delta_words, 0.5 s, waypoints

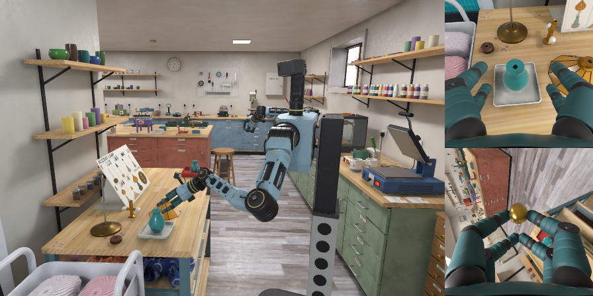R 174 294 2020, -34 58 74, 15 81 -56, 19, tips 19 -18 131, 19 17 130, -19 6 127, -19 -6 127. L -239 501 1181, -82 56 13, 16 0 99, 87, tips 19 52 131, 19 -51 131, -19 -51 131, -19 52 131. Base. Camera 1441, 0 21 98, 100 -1 0

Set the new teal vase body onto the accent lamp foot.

R right 0 tipaway 0 close 15t500514495i499476489m500490495r500511495 L right 21 down 48 near 10 ccw 2 tipright 1 open 1t500500500i500500500m500500500r500500500
